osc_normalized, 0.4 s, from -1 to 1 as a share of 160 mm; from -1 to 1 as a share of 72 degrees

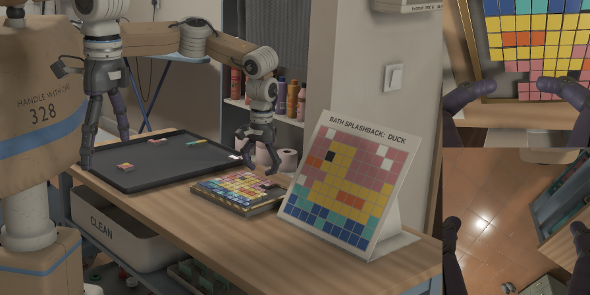R 335 -269 358, 0 0 -100, 0 100 0, 126, tips 0 -74 146, 0 74 147. L 461 422 76, 1 0 -100, -83 55 -1, 41, tips 0 29 131, 0 -29 131. Base. Camera 761 -1177 688, -24 92 -32, 97 25 1

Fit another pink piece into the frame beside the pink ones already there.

[0.000, 0.001, 0.000, 0.000, 0.000, 0.000, -1.00, 0.000, 0.000, 0.000, 0.000, 0.000, 0.000, -0.002, 0.002, 0.049, 0.004, 0.007, -0.001, 0.34, 0.000, 0.000, 0.000, 0.000, 0.000, 0.000, 0.000, 0.000, 0.000]
